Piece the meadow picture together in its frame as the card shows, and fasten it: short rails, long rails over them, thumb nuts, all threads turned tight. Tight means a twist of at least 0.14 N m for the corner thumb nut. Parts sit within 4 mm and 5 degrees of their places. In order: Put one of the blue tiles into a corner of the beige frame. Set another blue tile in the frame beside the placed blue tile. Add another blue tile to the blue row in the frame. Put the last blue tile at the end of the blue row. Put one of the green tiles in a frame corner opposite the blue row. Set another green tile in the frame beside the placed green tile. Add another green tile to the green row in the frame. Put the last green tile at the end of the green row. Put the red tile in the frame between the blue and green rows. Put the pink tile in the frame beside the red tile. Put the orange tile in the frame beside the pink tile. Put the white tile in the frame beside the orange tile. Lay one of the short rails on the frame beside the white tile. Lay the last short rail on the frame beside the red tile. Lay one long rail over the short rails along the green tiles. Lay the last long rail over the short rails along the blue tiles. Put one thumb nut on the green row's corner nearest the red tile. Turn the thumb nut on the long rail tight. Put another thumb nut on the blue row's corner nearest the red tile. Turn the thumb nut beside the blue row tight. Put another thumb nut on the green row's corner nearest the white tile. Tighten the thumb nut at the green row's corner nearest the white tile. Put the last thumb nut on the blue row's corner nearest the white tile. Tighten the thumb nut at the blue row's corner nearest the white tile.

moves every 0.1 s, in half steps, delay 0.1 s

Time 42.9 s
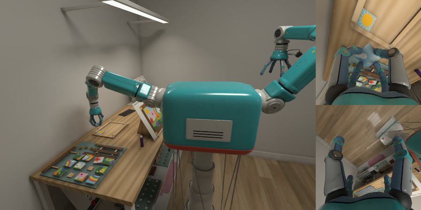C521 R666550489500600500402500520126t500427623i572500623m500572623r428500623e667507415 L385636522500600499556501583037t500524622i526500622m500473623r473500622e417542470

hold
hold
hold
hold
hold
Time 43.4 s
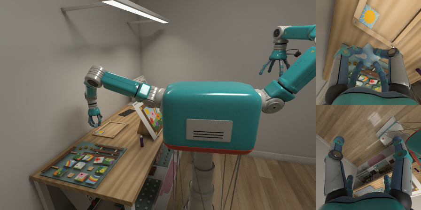C521 R666550490500600500402500519126t500427623i572500623m500572623r428500623e668507417 L384635520500600500555500583037t500524622i526500622m500473623r473500622e417542469

hold
hold
L501500510 B500500500
L502502520500502500500
L502506533500514500500
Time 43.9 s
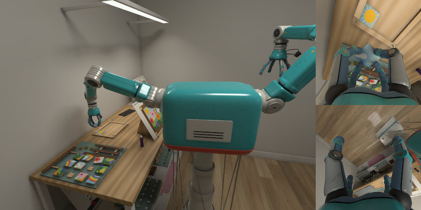C521 R666550489500600500402500519126t500427623i572500623m500572623r428500623e668507417 L383635520500600500555500583037t500524622i526500622m500473623r473500622e417542469

L502508541501528501500
L503510551501546504500
L504512558500560506500
L503514564500572506500
L502518565500578506500
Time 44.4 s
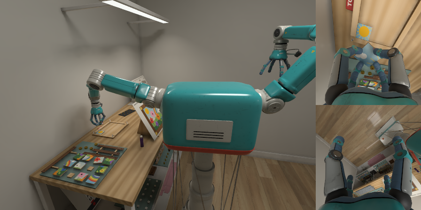C521 R666550489500600501402500519126t500427623i572500623m500572623r428500623e668507417 L384638533498600501579501561037t500524622i526500622m500473623r473500622e416548477

L503522567500580506500
L503528561498580507500
L504536553498574507500
L502540541497566505500
L501540526497550505500
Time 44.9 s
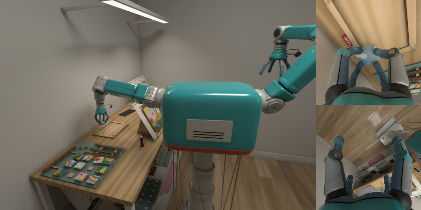C521 R666550489500600500402500519126t500427623i572500623m500572623r428500623e668507417 L385645549493600503600507494037t500524622i526500622m500473623r473500622e416559489

L501538513498534504500
L500530506499518501500
L500522500
L500512500
hold
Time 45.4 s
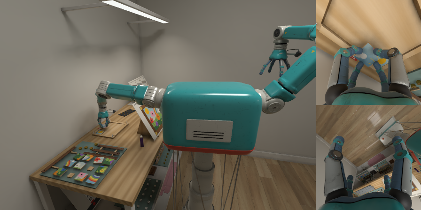C521 R666550489500600500402500519126t500427623i572500623m500572623r428500623e668507417 L385655554491600503594509466037t500524622i526500622m500473623r473500622e418567495

hold
hold
hold
hold
hold
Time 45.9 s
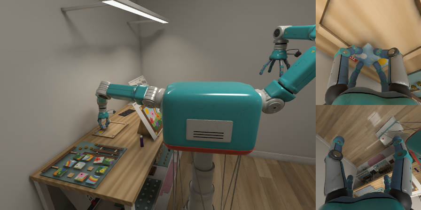C521 R666550489500600500402500519126t500427623i572500623m500572623r428500623e668507417 L385656554491600503594509466037t500524622i526500622m500473623r473500622e418567495

L500506494503500500500
L499514490504500502500
L499516493
L499514499
L500510500
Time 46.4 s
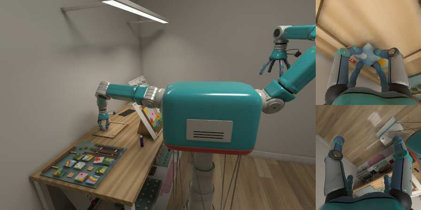C521 R666550489500600500402500519126t500427623i572500623m500572623r428500623e668507417 L385658553490599505594511467037t500524622i526500622m500473623r473500622e418568494

L499504499
L497500497
L496500496
hold
hold
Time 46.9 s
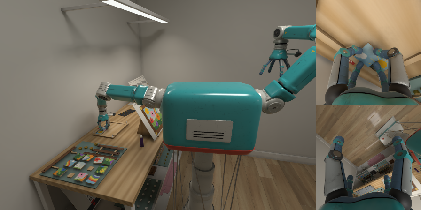C521 R666550489500600500402500519126t500427623i572500623m500572623r428500623e668507417 L385660552490599505594511467037t500524622i526500622m500473623r474500622e418569494

hold
Li493500498m500507498r507500498
Lt500501500i498500499m500503499r502500499
Lt500506501i503500500m500497500r497500500
Lt500507502i505500501m500495501r495500501
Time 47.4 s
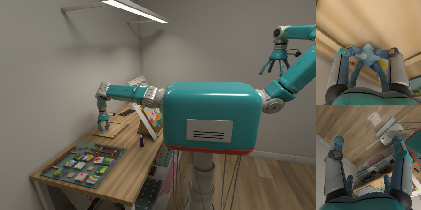C521 R666550489500600500402500519126t500427623i572500623m500572623r428500623e668507417 L384660552490599505594511467037t500524622i526500622m500473623r474500622e418569494

Lt500506501i505500501
hold
hold
hold
hold
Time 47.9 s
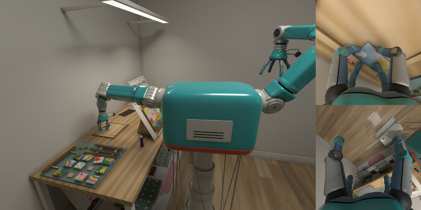C521 R666550489500600500402500519126t500427623i572500623m500572623r428500623e668507417 L384660552490599504594511467049t500531623i531500623m500469623r469500623e418569494

L500478500
L500456500500500497500
L499434496498500494500
L498420491495500491500
L496412480495500491500
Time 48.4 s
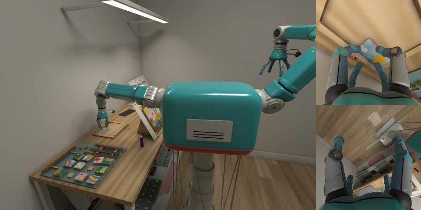C521 R666550489500600500402500519126t500427623i572500623m500572623r428500623e668507417 L384652552492600504594509467049t500531623i531500623m500469623r469500623e417565492

L494416466495500491500
L492442451496500493500
L492470448498500494500
L495490467
L498496489
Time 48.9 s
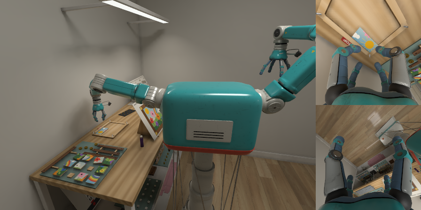C521 R666550489500600500402500519126t500427623i572500623m500572623r428500623e668507417 L383635542499600500594501466049t500531623i531500623m500469623r469500623e416554483

hold
hold
B499500501
B492500511
B480500528
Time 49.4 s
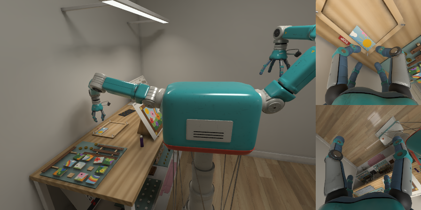C521 R666550489500600500402500519126t500427623i572500623m500572623r428500623e668507417 L382635541500600500594500466049t500531623i531500623m500469623r469500623e415553482

R498496491 L496496490 B470499543
L496494485502498499500 B465501550
B467502550
B475503546
R498500508 B487502529
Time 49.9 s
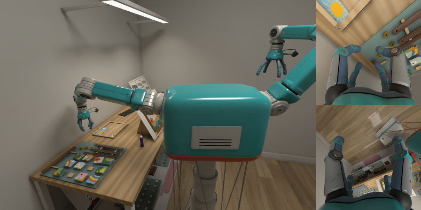C521 R657549487500600501400500506126t500427623i572500623m500572623r428500623e668507417 L370635502500600500598500480049t500531623i531500623m500469623r469500623e410553449

L503500505
R504500502 L504498507
L501498506500502500500
hold
hold
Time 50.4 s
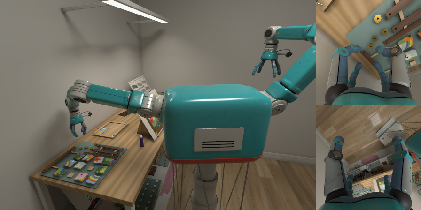C521 R654550490500600500400500501126t500427623i572500623m500572623r428500623e668507419 L366635491500600500599500484049t500531623i531500623m500469623r469500623e408553439

hold
hold
hold
hold
L501498486 B500500500
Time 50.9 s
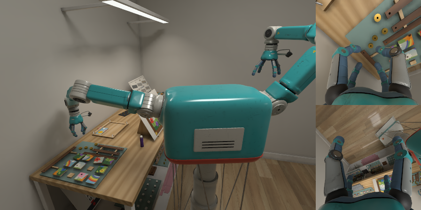C521 R654550490500600500400500501126t500427623i572500623m500572623r428500623e668507419 L366635490500600500599500484049t500531623i531500623m500469623r469500623e408553439

L500498472500496500500
L500496458500482500500
L500496446500466500500
L500496434500450500500
L501498425500438500500
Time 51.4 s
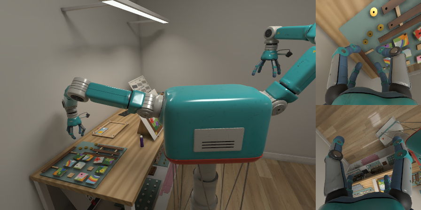C521 R654550490500600500400500501126t500427623i572500623m500572623r428500623e668507419 L366635482500600500600500497049t500531623i531500623m500469623r469500623e409549434

L501498420500428500500
L501500420500424500500
L501506420500422500500
L500516423500422500500
L499532433498426501500
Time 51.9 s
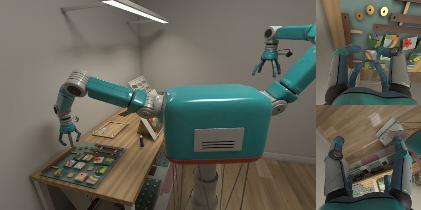C521 R654550489500600500400500501126t500427623i572500623m500572623r428500623e668507419 L366636461500600500580500559049t500531623i531500623m500469623r469500623e413540426

L500544446498432501500
L502550464500442500500
L500550481501454502500
L500540493500474500500
L501528497500490500500
